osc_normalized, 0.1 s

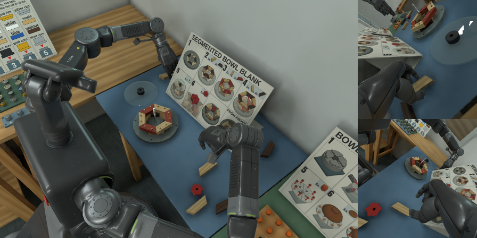R 422 -201 127, 0 0 -100, -3 100 0, 22, tips 15 22 124, 15 73 125, 6 44 74, -10 40 66, -21 39 59. L 594 295 26, 14 -3 -99, 23 97 0, 21, tips 15 -22 124, 15 -73 125, 6 -44 74, -10 -40 66, -22 -39 59. Base. Camera 59 -530 931, 36 50 -79, 80 -59 -1

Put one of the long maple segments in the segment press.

[0.000, 0.000, 0.000, 0.000, 0.000, 0.000, 0.55, 0.000, 0.000, 0.000, 0.000, 0.000, 0.000, 0.000, 0.000, 0.000, 0.000, 0.000, 0.000, 0.000, 0.000, 0.000, -0.003, 0.006, -0.009, 0.000, 0.000, 0.000, 0.56, 0.000, 0.000, 0.000, 0.000, 0.000, 0.000, 0.000, 0.000, 0.000, 0.000, 0.000, 0.000, 0.000, 0.000, 0.000, 0.000, 0.000, 0.000]
